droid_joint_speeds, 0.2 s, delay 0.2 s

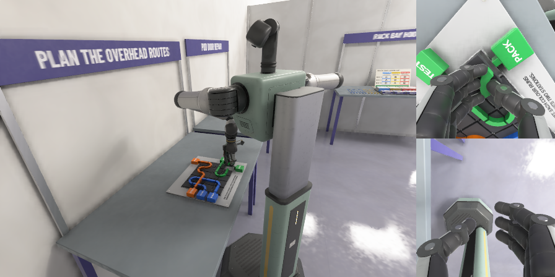R joints 102 98 -118 130 -82 -13 -110, 278 -458 963, -4 -4 -100, -62 -78 5, 26, tips 0 -23 145, 23 21 146, 0 21 146, -23 21 146. L joints 85 5 -119 122 -68 -22 -167, 294 14 886, 5 -1 -100, -98 19 -5, 6, tips 0 10 143, 23 -7 146, 0 -14 147, -23 -7 146. Torso joints 837. Base. Camera -557 706 1550, 77 -48 -41, -55 -83 -6

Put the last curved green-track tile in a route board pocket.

[0.00, 0.00, 0.00, 0.00, 0.00, 0.00, 0.00, 0.79, 0.000, 0.000, 0.000, 0.000, 0.000, 0.000, 0.000, 0.000, 0.000, 0.000, 0.000, 0.000, -0.11, 0.00, -0.10, -0.12, 0.09, -0.10, -0.12, 1.00, 0.000, 0.000, 0.000, 0.000, 0.000, 0.000, 0.000, 0.000, 0.000, 0.000, 0.000, 0.000, 0.000, 0.000, 0.000, 0.00]
